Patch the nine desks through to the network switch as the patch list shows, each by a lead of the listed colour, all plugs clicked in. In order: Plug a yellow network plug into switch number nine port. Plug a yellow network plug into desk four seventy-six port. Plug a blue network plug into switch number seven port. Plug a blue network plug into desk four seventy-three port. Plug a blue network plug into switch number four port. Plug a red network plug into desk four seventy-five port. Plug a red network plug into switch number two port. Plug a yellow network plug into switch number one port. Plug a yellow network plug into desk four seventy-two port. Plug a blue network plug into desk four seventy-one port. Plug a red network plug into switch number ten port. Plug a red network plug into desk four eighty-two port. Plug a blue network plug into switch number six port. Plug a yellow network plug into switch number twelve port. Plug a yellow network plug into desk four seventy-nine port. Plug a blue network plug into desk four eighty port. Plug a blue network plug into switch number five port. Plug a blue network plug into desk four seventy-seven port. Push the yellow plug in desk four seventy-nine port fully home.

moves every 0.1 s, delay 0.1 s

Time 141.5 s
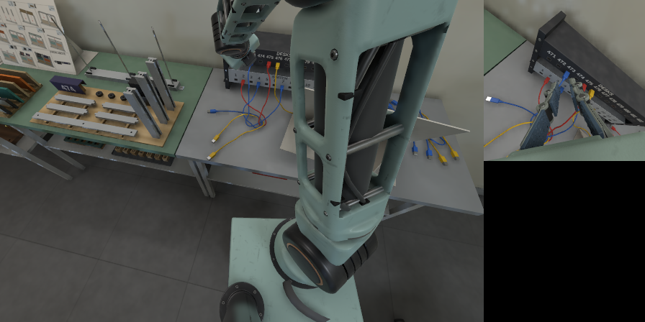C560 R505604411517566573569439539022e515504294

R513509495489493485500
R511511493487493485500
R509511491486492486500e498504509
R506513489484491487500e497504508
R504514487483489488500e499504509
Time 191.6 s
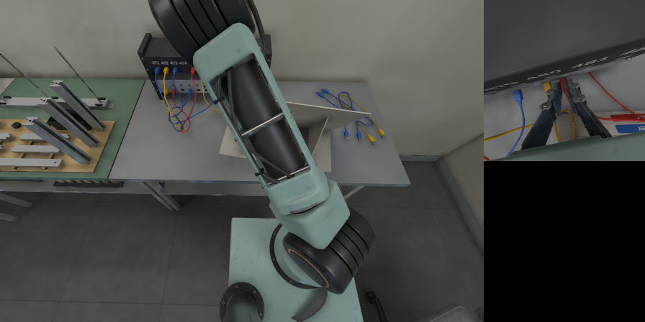C560 R497643414501594533600500498013e489530317

hold
hold
R500500500
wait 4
R500500500500500500510
R500500500500500500506
hold
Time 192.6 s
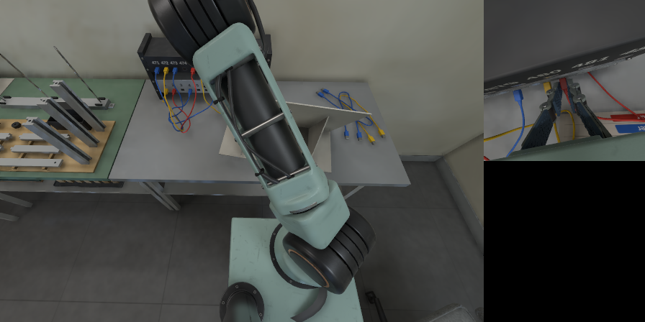C560 R497643414501594533600500498016e489530317

hold
R500496498
R500488495
R501481491500499500500
R503477488500498501500
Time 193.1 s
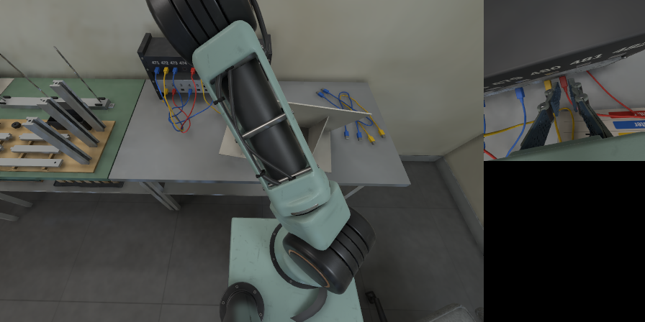C560 R497639413501594534600500498019e490528315

R510483487499495502500
R520496490499490504500
R529509493499485505500
R534515494499482507500
R535517494498481507500e549499522
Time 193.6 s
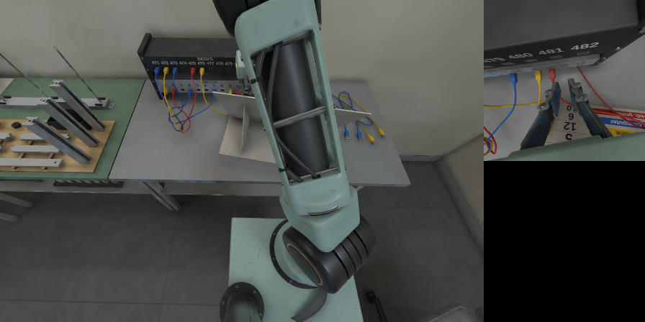C560 R506637407489594532598506516019e503519313

R535517495498481507500e544505522
R532516495498482507500e540509521
R528513496498485506500
R521511497498489504500
R513508498499493503500
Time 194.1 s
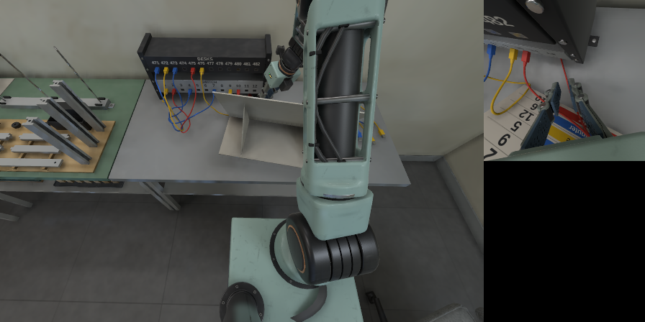C560 R523645405469592522587519545019e526521325

R507504499499496501500
R503501499500498500500
hold
R500500500
hold
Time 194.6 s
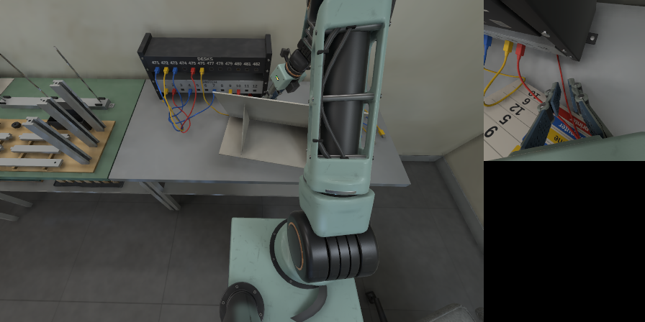C560 R526646404466592519584521550019e530524328

hold
R495507501500503500500
R491515501500506500500
R489518502
R491517503500503500500
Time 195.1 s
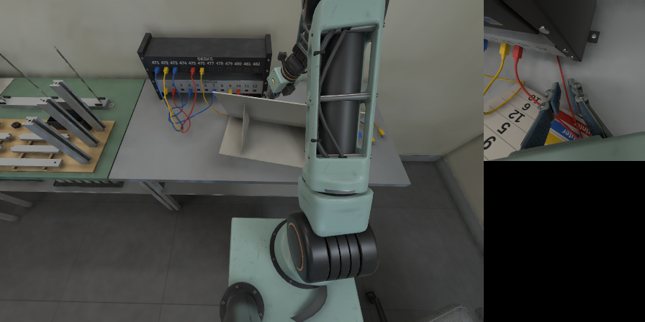C560 R524650404467592521587521546019e529525328

R493515504
R494512502
R497506501
hold
hold
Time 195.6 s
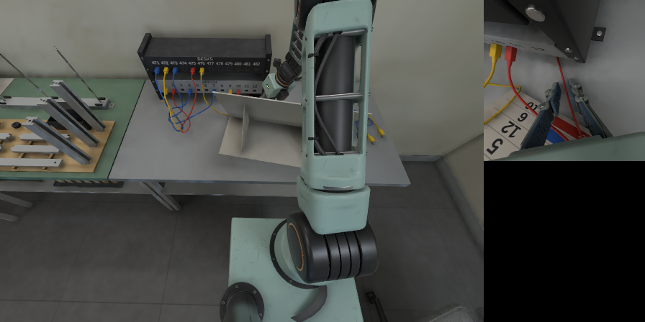C560 R521656406468592522587520544019e528528332

R499503500
R499505500
R500500500
R499500500
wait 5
R499500500500500500481
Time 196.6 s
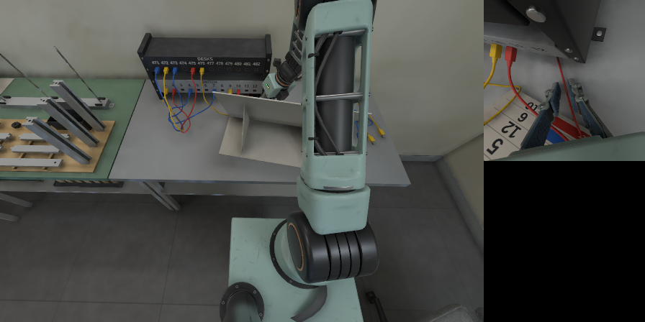C560 R521656406467592522587520544019e528528332

hold
hold
hold
hold
hold
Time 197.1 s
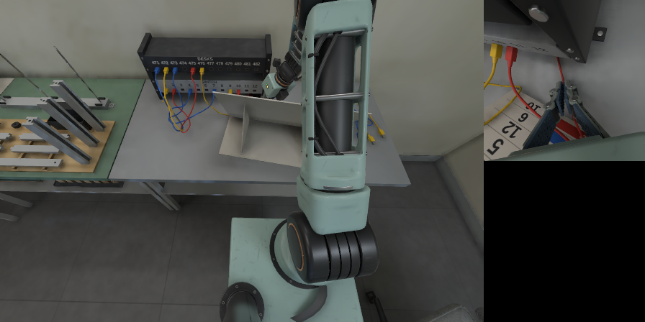C560 R520656406467592522587520544003e528528332

R505497497500496500500
R510495493500492500500
R516496490500487500500
R520500488499483500500
R523501490499481500500
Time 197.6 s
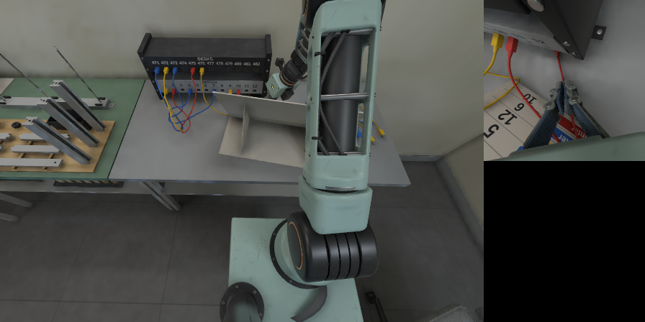C560 R524654403465592518582520554003e531527331

R523501494500482500500
R518501497500486500500
R514501499500489500500
R516500500500489500500
R520500501500487500500
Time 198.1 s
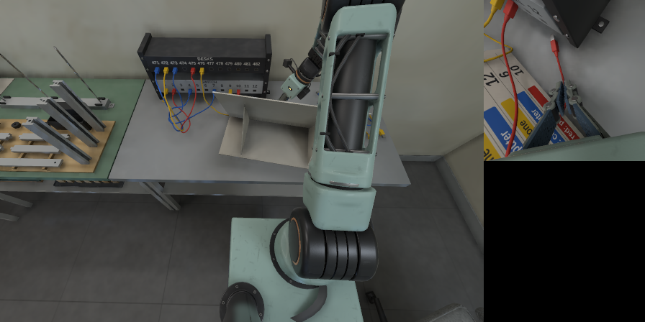C560 R535655400462592507562521575003e539531334

R525500501500485500500
R528501502500484500500
R531500504500485500500e514519511
R532500505500486500500
R531501506500487500500
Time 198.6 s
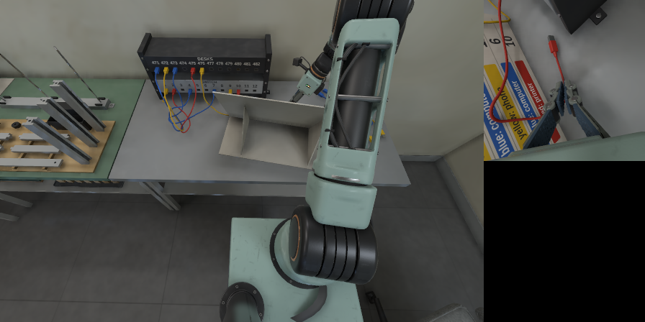C560 R549655401461592496539521589003e547539339

R530502505500488500500
R520504503500492500500
R510506502500496499500
R503505501501498499500
hold
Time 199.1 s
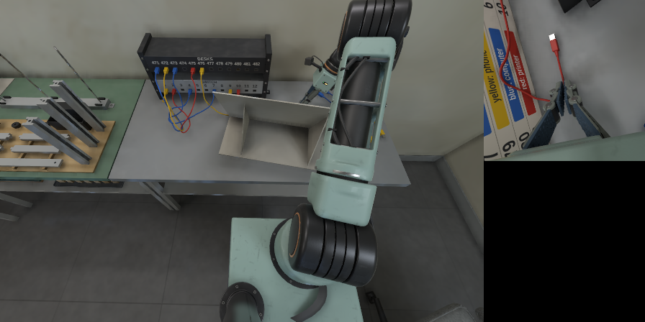C560 R562656403462592488523521595003e554549343

hold
R501501500499500500515
hold
hold
hold
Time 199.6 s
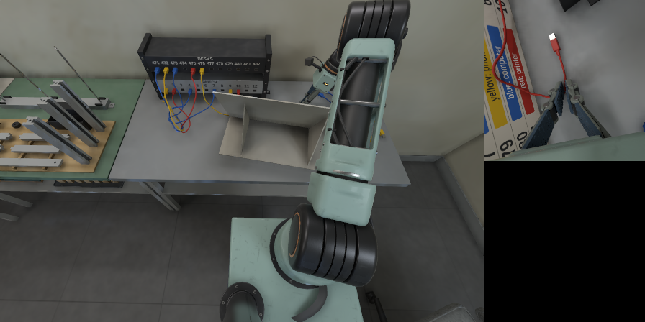C560 R562656403463592488522521595013e554549343

R500500500
R500491500
R500480500
R500470500
R500468500
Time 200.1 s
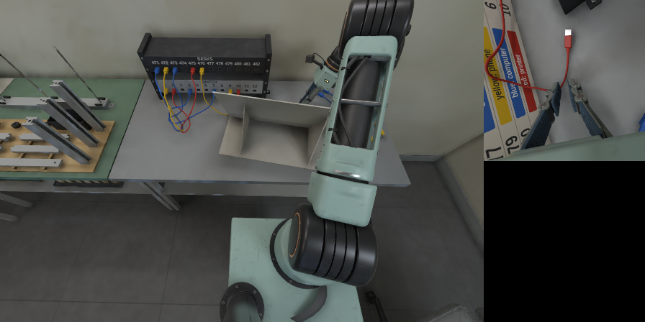C560 R562652403463592488522521595018e554546342

R500474500
R499483500
R499493500
hold
R500500500
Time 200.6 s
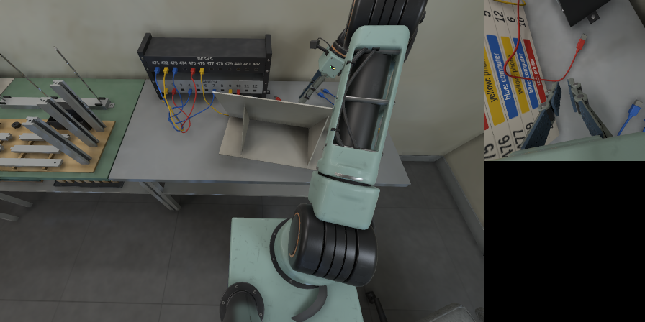C560 R562641403463592488522521595018e553541339

hold
hold
hold
hold
hold
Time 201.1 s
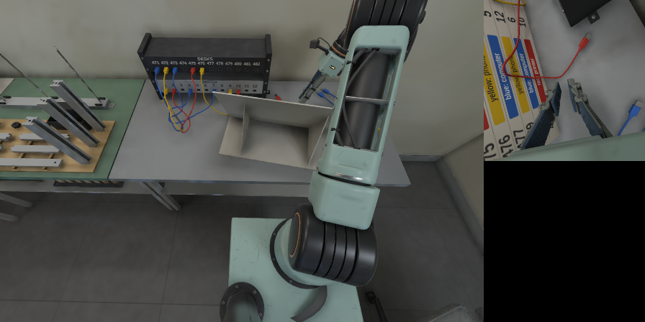C560 R562641403463592488522521595018e553541339

hold
hold
hold
hold
hold
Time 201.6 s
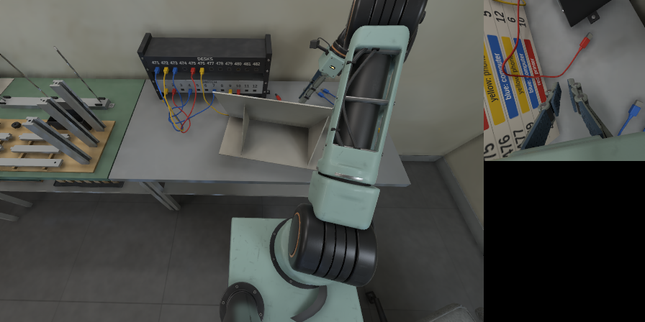C560 R562641403463592488522521595018e553541339

R496501504501505499505
R492502508503511498500
R486502513504517496500
R483503516504522495500e477486496
R481504519503525494500
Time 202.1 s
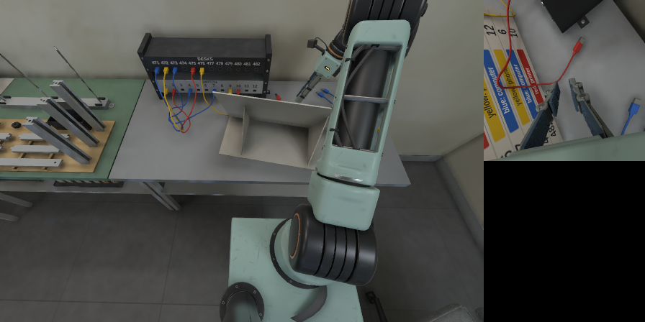C560 R558641407465593497537517591023e550537337

R480504520503526494500
R479504520503526493500
R479504520502526493500
R481504517501523493500
R485504514501519494500
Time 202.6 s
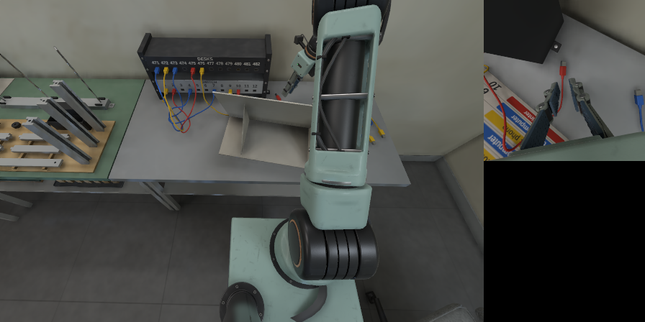C560 R547644417479597516577506564023e534532335

R489502511501513496500
R494501507501508498500
R497501503500504499500
hold
R500500500
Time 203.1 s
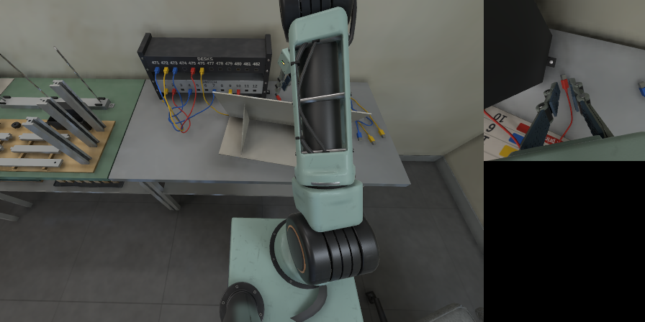C560 R542645422490597520589500545023e525534336

hold
R500500500500500501508
R500503500500500505500
R501506499500501509500
R502508498501502512500
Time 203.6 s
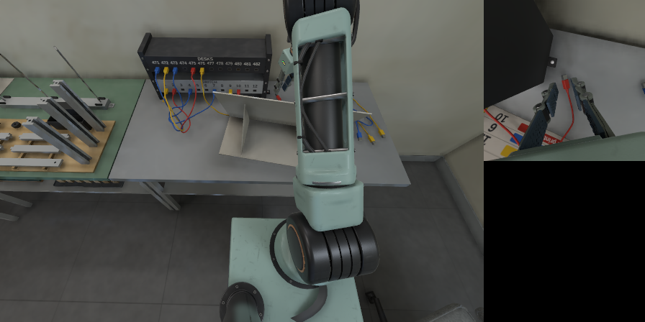C560 R542646422485597520589504545031e526534336

R501509498501503514500
R501509498500503514500
R502510498500503514500
R501510498501503512500
R501510499501502508500e513508504
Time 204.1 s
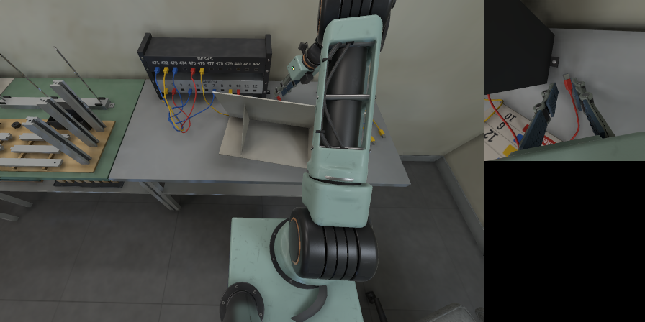C560 R543651421463590522588526540031e540537339

R500510499500501504500
R499509500
hold
R500502500
R500501500500500500469
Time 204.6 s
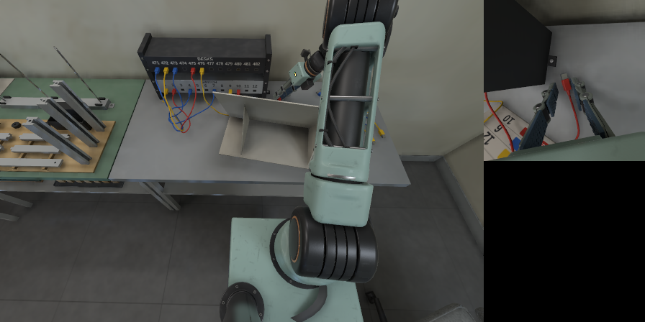C560 R543655421458588523587531539031e544541340

hold
hold
R500499500
hold
hold
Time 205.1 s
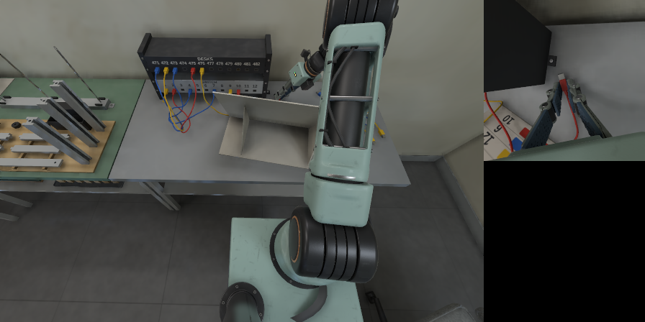C560 R543655421458588523587531539013e544541340

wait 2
R500489500
R500477498501501500500
R498468493501504499500
R495464487500507499500
R492459480500510498500
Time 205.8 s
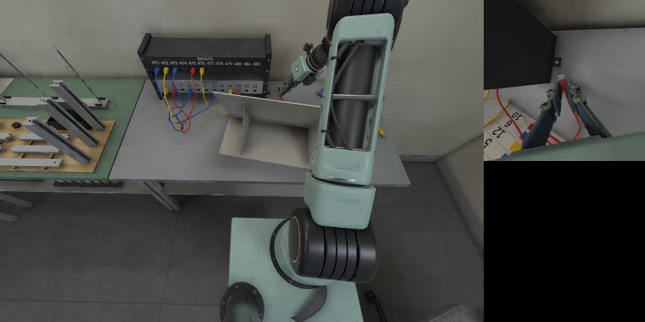C560 R543647420459588525588530537013e543534336

R490458475500512497500
R484461474500512495500
R478465476499512494500
R474476481498511492500
R473487488498508492500
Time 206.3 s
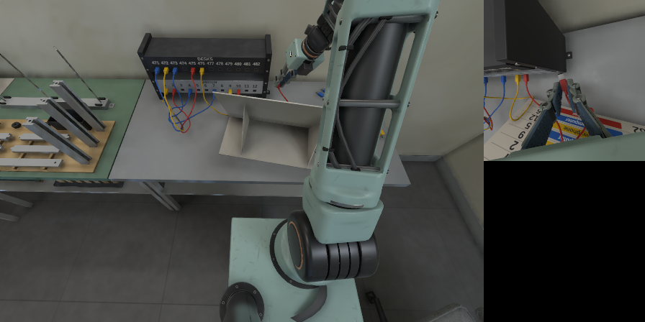C560 R535625407472590534596523517013e531513315

R478496494497505493500
R483499497497503494500
R479499499498503494500e474503496
R473498499497504492500e468504495
R474495501497504492500e471505496
